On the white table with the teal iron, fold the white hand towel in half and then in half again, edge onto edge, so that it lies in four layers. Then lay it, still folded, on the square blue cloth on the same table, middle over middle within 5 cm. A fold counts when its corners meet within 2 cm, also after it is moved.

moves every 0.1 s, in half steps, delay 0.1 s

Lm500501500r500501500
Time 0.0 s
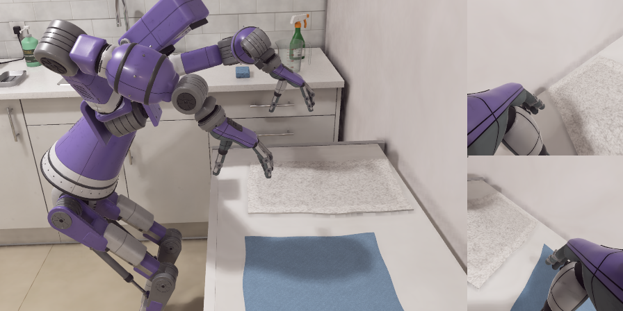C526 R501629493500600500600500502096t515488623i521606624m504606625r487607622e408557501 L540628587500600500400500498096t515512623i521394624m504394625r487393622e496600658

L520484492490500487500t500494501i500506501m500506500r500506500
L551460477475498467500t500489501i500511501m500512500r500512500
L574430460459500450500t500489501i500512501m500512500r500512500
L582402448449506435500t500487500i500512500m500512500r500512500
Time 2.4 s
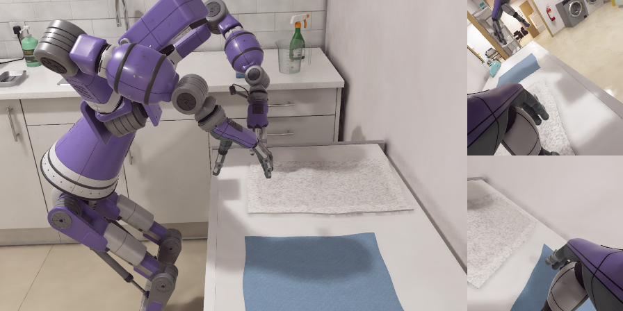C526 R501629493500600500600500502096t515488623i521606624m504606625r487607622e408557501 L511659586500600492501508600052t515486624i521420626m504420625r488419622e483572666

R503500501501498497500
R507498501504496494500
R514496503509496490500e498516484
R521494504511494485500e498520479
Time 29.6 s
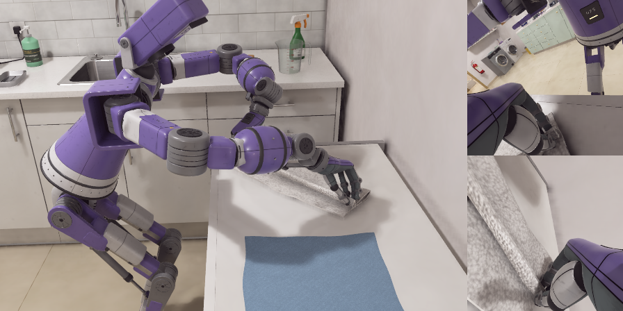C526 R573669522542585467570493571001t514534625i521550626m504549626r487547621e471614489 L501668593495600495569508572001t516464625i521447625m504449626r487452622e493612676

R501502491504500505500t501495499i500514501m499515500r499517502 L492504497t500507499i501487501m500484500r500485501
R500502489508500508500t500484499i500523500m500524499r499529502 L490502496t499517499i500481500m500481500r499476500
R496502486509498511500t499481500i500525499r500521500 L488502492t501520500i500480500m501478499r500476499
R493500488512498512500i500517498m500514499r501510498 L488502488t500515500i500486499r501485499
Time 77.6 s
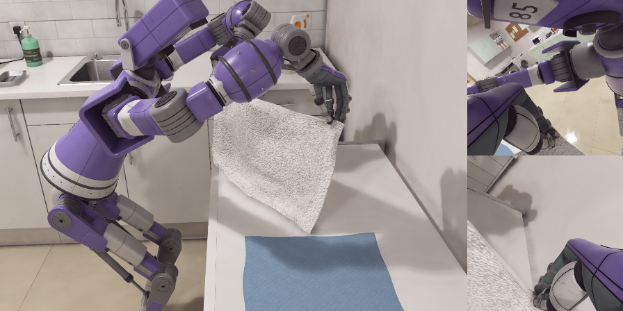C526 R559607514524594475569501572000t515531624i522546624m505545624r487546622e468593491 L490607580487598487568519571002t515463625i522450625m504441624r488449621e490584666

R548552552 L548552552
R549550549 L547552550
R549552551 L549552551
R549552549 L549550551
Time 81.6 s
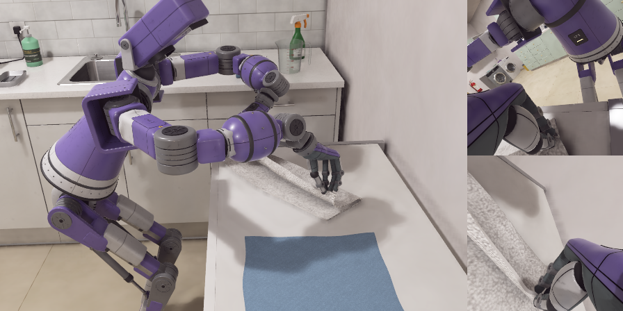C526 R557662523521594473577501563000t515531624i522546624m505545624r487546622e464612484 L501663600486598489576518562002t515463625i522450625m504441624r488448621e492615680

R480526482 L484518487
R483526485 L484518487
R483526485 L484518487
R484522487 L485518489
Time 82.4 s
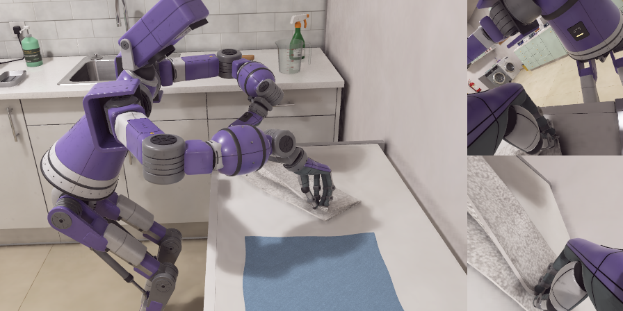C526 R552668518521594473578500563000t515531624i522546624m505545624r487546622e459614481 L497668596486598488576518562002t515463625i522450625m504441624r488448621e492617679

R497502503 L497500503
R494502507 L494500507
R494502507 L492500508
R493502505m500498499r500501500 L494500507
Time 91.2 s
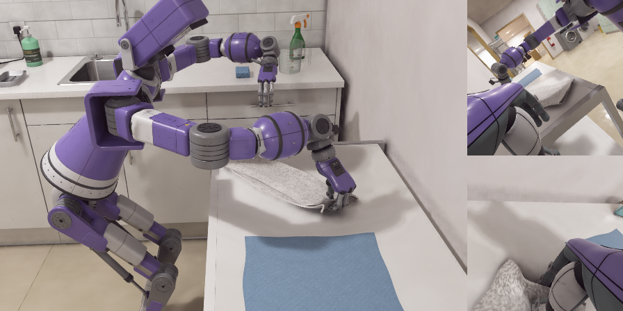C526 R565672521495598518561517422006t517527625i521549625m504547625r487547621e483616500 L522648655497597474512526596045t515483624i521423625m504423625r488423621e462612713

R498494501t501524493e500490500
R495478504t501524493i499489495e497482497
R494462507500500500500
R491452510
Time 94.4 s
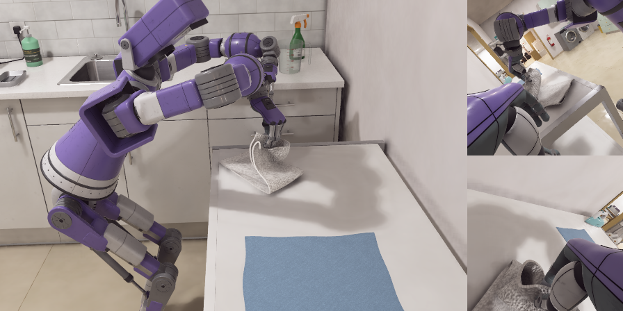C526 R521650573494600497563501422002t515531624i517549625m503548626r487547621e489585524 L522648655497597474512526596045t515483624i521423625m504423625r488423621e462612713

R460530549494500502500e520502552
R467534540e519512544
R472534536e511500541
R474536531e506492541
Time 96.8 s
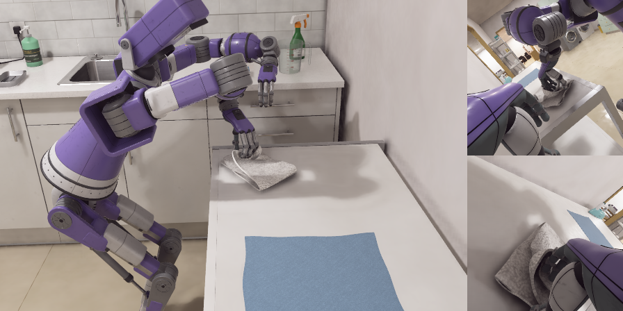C526 R501666597493600494563500422049t515517624i522584624m504577625r487578622e496589553 L522648655497597474512526596045t515483624i521423625m504423625r488423621e462612713

R477500529
R479500526
R481498523
R484494520
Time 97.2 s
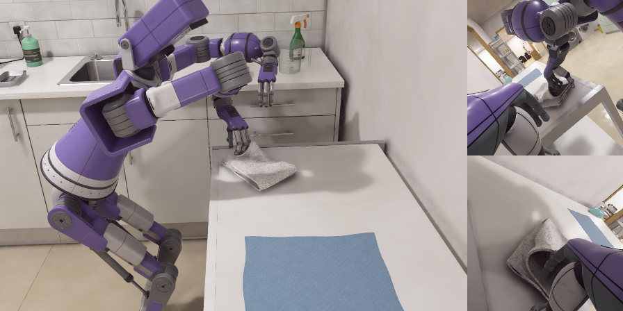C526 R497666603493600494563500422045t515517624i521577625m504577625r487578622e496590559 L522648655497597474512526596045t515483624i521423625m504423625r488423621e462612713

R487484516e493484514
R493474509
R498466501
R502464495
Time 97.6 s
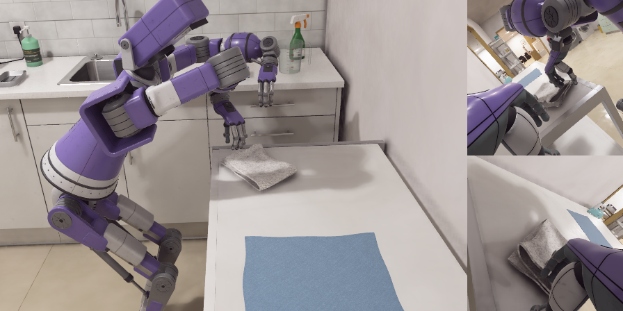C526 R495662605493600494563500422045t515517624i521577625m504577625r487578622e494586560 L522648655497597474512526596045t515483624i521423625m504423625r488423621e462612713

R503476497
hold
hold
hold
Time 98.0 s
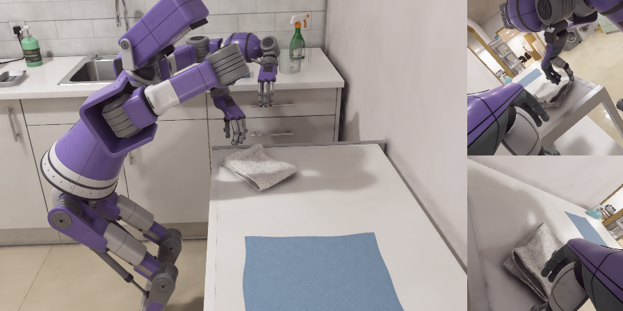C526 R495659605493600494563500422045t515517624i521577625m504577625r487578622e494585559 L522648655497597474512526596045t515483624i521423625m504423625r488423621e462612713

R519498488504502500500
R538498476510504502500
R562498461514506507500
R576498453516508508500
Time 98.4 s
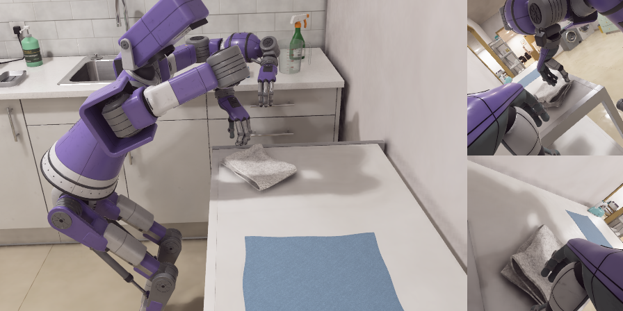C526 R502658601491600500561506421045t515517624i521577625m504577625r487578622e495586550 L522648655497597474512526596045t515483624i521423625m504423625r488423621e462612713

R581496451518508508500
R581498451520508507500
R561512466515506505500e498518449
R538528482510506502500e501516476
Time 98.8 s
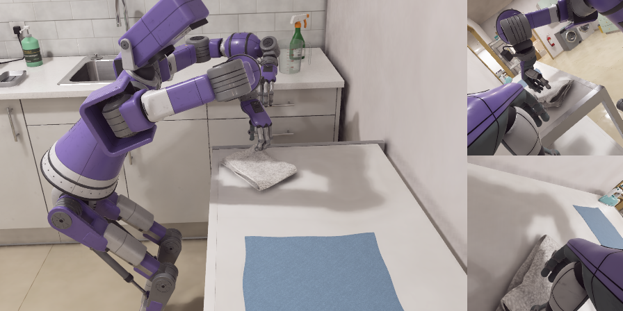C526 R517659592486598513556519419045t515517624i521577625m504577625r487578622e495590535 L522648655497597474512526596045t515483624i521423625m504423625r488423621e462612713

R513536501
R495534515
R485522526 L500498500
R481510532
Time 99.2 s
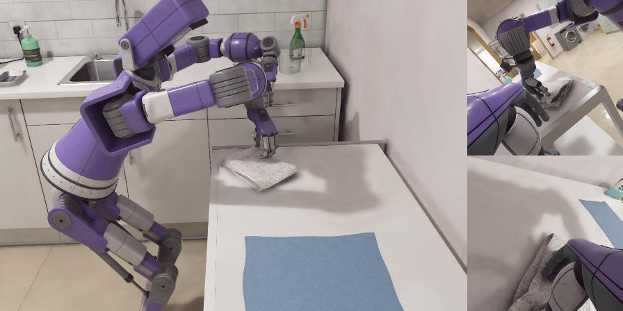C526 R518665594486598515554521419045t515517624i521577625m504577625r487578622e496593537 L522648655497597474512526596045t515483624i521423625m504423625r488423621e462612713

R480502534
R479500537
R481500536
R480500534
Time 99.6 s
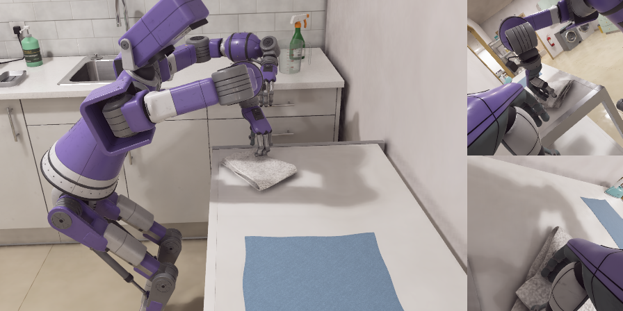C526 R514665601486598515555520419045t515517624i521577625m504577625r487578622e497593543 L522648655497597474512526596045t515483624i521423625m504423625r488423621e462612713

R480500534
R480500534
R481500536
R480498534
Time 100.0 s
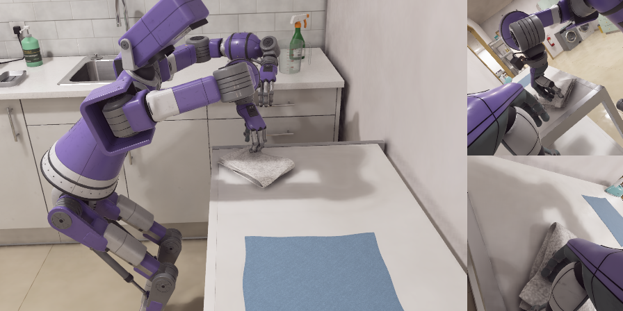C526 R510665608486598515555520419045t515517624i521577625m504577625r487578622e497594550 L522648655497597474512526596045t515483624i521423625m504423625r488423621e462612713

R481488532
R485476526e493480525
R489464520
R493464514
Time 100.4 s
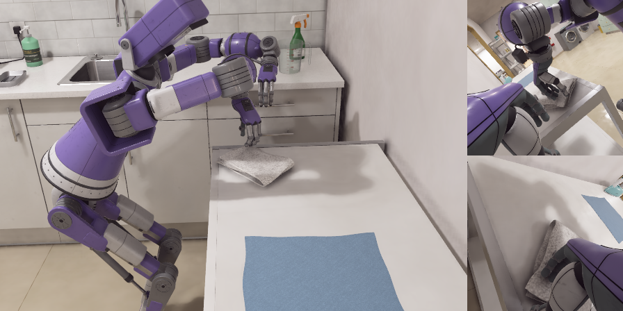C526 R506661614486598515555520419045t515517624i521577625m504577625r487578622e496591555 L522648655497597474512526596045t515483624i521423625m504423625r488423621e462612713

R496474506
hold
hold
hold
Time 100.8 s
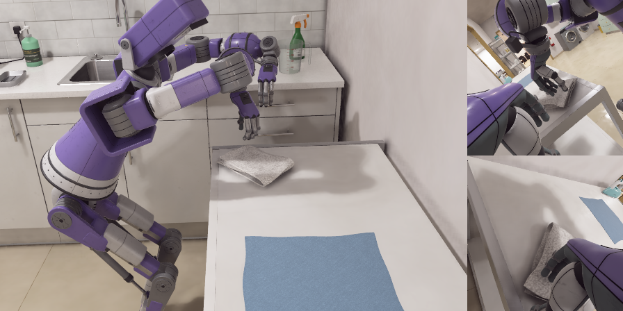C526 R506658615486598515555521419045t515517624i521577625m504577625r487578622e496589556 L522648655497597474512526596045t515483624i521423625m504423625r488423621e462612713

R508494499495486498500t500494500i500506500m500506500r500506500
R516486496487470495500t500492500i500507500m500508500r500508500
R520478492480454489500
R520478485475442487500i500503500
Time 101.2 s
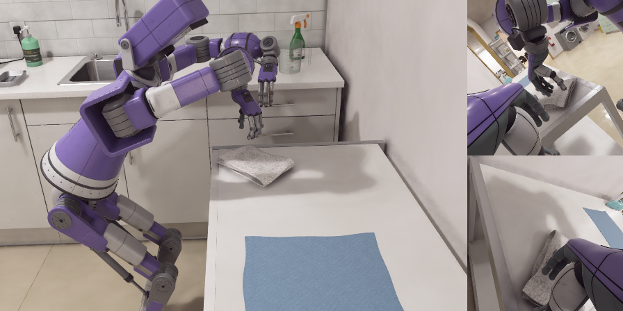C526 R509655613488599505569512429058t515510624i521583625m504584625r487585622e495587556 L522648655497597474512526596045t515483624i521423625m504423625r488423621e462612713

R514480481478432488500
R504486479486430493500e491474458
R497490477495428498500e492480434
R492494475499424503500e491490417
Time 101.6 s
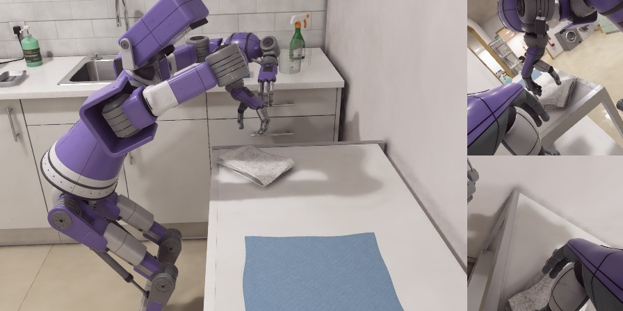C526 R510652609496599490595501470061t515509624i521584625m504585625r487586622e493582549 L522648655497597474512526596045t515483624i521423625m504423625r488423621e462612713

R487498473500424504500e491502406
R482500473500422506500e488510403
R480504474500424506500e484516405
R481506475500424506500
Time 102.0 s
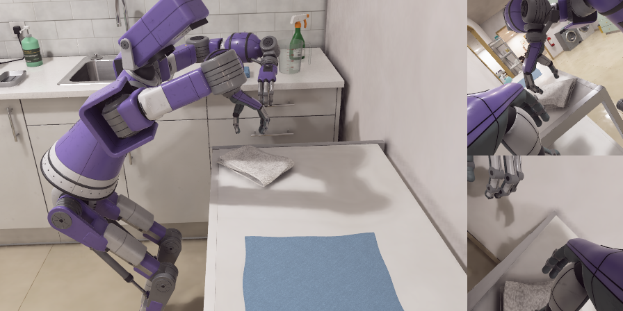C526 R507652603498599488597505524061t515509624i521585625m504585625r487586622e491584530 L522648655497597474512526596045t515483624i521423625m504423625r488423621e462612713

R483506479499424507500
R485506485499424507500
R489506489497424508500e481524443
R492504492496424506500e483522455
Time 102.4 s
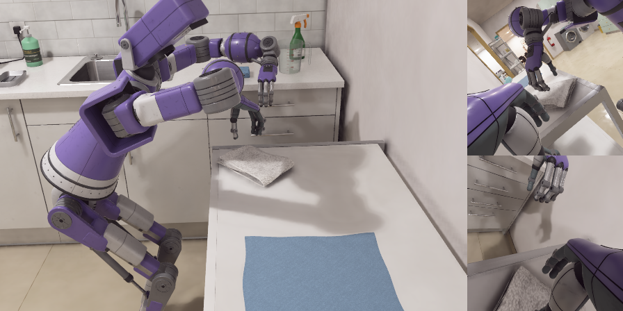C526 R504653600500599486571509570061t515509624i521585625m504585625r487586622e487589514 L522648655497597474512526596045t515483624i521423625m504423625r488423621e462612713

R493502494496424506500e488520466
R492504492497424508500
R495504493497424508500
R493506494497424508500
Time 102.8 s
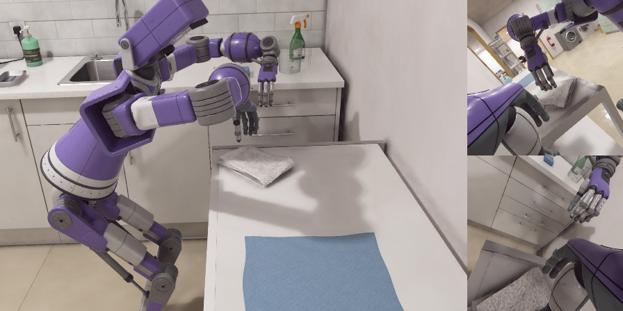C526 R503654599503599485525514596061t515509624i521585625m504585625r487586622e485595509 L522648655497597474512526596045t515483624i521423625m504423625r488423621e462612713

R493506494496422506500
R493504494496424506500
R493504494494422507500e522526526
R492506497495422509500e524518538
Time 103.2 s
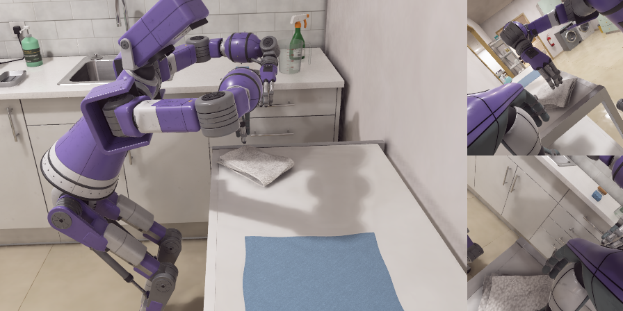C526 R501655597507599485471516594061t515509624i521585625m504585625r487586622e489602512 L522648655497597474512526596045t515483624i521423625m504423625r488423621e462612713

R493506499496430506500
R495504498498440505500
R497502497497456503500
R498504496497474503500
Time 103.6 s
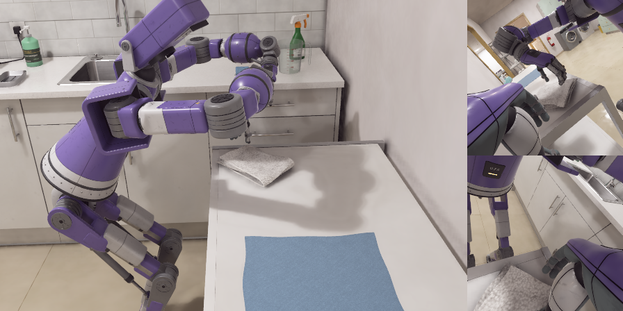C526 R500656597509599486433516573061t515509624i521585625m504585625r487586622e493605518 L522648655497597474512526596045t515483624i521423625m504423625r488423621e462612713

R499502498498488501500
hold
hold
R497518503i500501500
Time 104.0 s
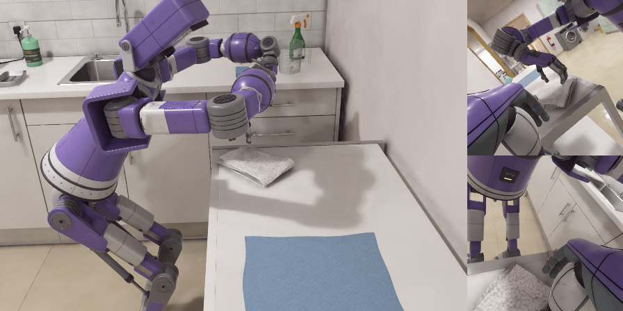C526 R500656597509599486429516569061t515509624i521585625m504585625r487586622e494606519 L522648655497597474512526596045t515483624i521423625m504423625r488423621e462612713

R493538509
R489552511
R491552510
R492544508
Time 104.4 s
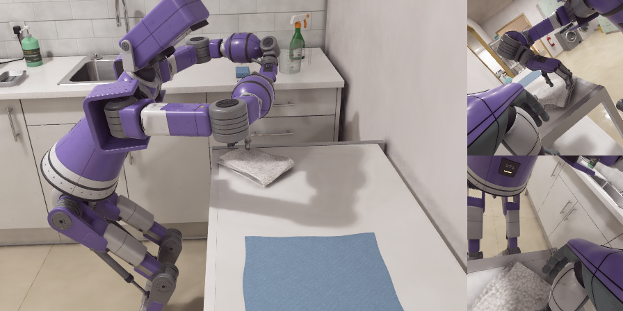C526 R498665598509599486430516569061t515509624i521585625m504585625r487586622e495611521 L522648655497597474512526596045t515483624i521423625m504423625r488423621e462612713

R497532503e502508504
R498526501e501504502
R500522500
hold
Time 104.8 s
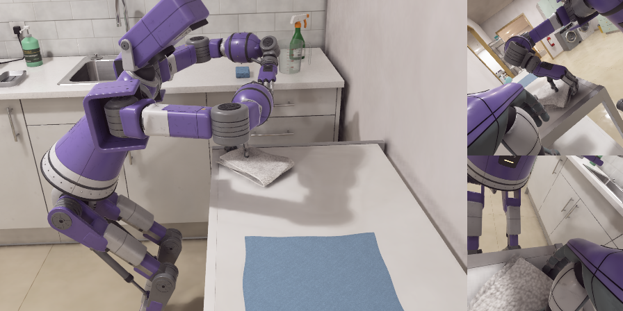C526 R498671599509599486430516569062t515508624i521585625m504585625r487586622e495613521 L522648655496597474512526596045t515483624i521423625m504423625r488423621e462612713

hold
hold
Rm499501500
Rt500503500i500496500m499498500r500497500
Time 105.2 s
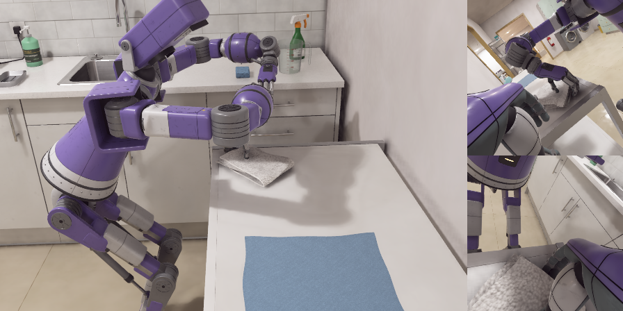C526 R498671599509599486429516569062t515508624i521585625m504585625r487586622e495613521 L522648655497597474512526596045t515483624i521423625m504423625r488423621e462612713

Rt500506500i500494500m500495500r500495500
hold
R500504500499500498500i500495500m500495500r500495500
R500504500497500497500i500495500m500495500r500495500
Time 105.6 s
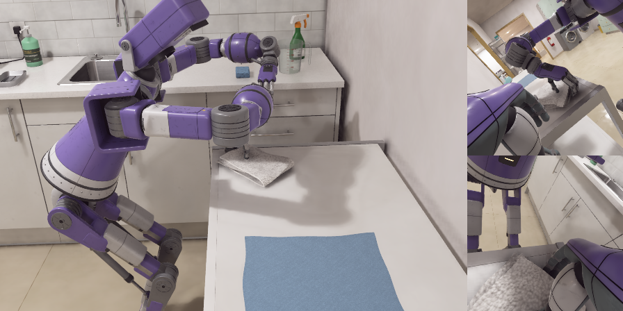C526 R498671599510599486430517569055t515509624i521579625m504580625r487581622e495613521 L522648655497597474512526596045t515483624i521423625m504423625r488423621e462612713

R498502501497500497500t500505500i500495500m500495500r500495500
R500502500497500497500i500495500m500495500r500495500
R500504500497500497500t500506500i500495500m500495500r500495500
R498504501496500495500m500496500r500495500
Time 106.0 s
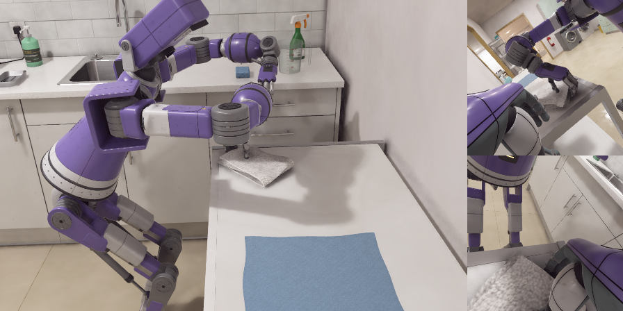C526 R498671599512598483430520569049t515510624i521574625m504574625r487574622e495612522 L522648655497597474512526596045t515483624i521423625m504423625r488423621e462612713

R498504501496500495500t500506500i500496500m500496500r500494500
R500504500494500496500t500506500i500496500m500496500r500494500
R502504499494500496500t500506500i500496500m500496500r500494500
R500506500493500494500t500507500i500496500m500496500r500494500
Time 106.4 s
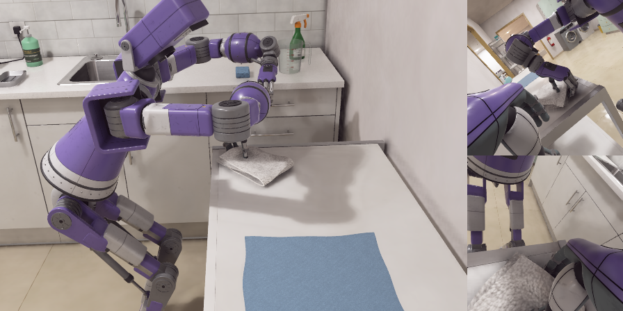C526 R498671599515597480431525568041t515513625i521570625m504569625r487568622e496610524 L522648655497597474512526596045t515483624i521423625m504423625r488423621e462612713

Ri500496500m500495500r500494500
R501506497t500507500i500496500r500494500
R503508497t500507499i500496500m500495500r500494500
Rt500504499i500496500m500495500r500494499
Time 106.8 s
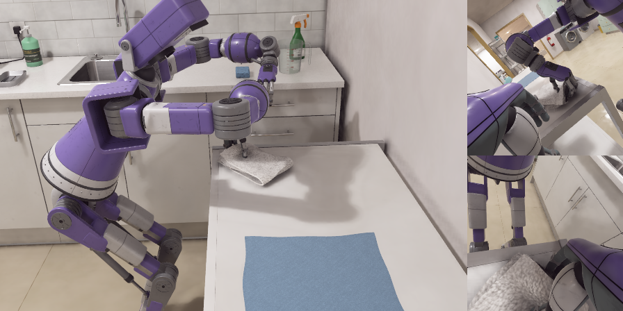C526 R498671599517596479431527567035t515515625i521566625m504564625r487561622e496610524 L522648655497597474512526596045t515483624i521423625m504423625r488423621e462612713

R501508497t500503500m500495500r500493499
R501508497i500497501m500495500r500493499
R501508497i500497501m500495500
Ri500497501m500494500r500494500
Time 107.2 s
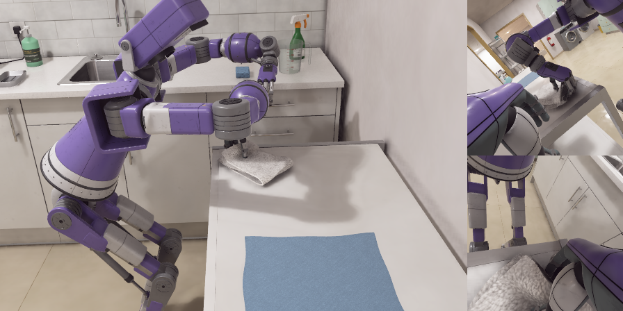C526 R498672599517596479431527567031t514514625i521561625m504559626r487554622e496610524 L522648655497597474512526596045t515483624i521423625m504423625r488423621e462612713

R503510497i500495500m500494500r501494500
Ri500494500m500494500r501494500
Ri500494500m500493499
Ri500494500m500493499r500497499
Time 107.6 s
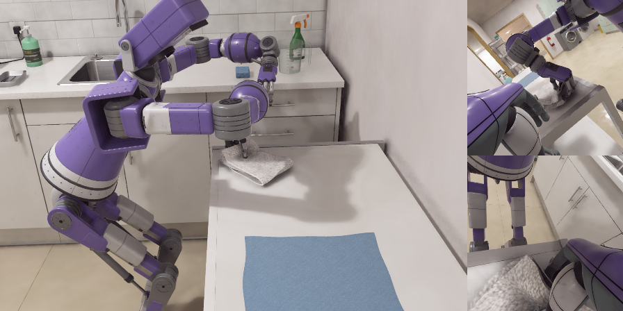C526 R498672599517596478431527567025t514514625i521555626m504553626r488549622e496610524 L522648655497597474512526596045t515483624i521423625m504423625r488423621e462612713

Ri500494500m500493499
Ri500494499
Rt501511499i500497499m500498499
Rt502520497i500493497m501496497
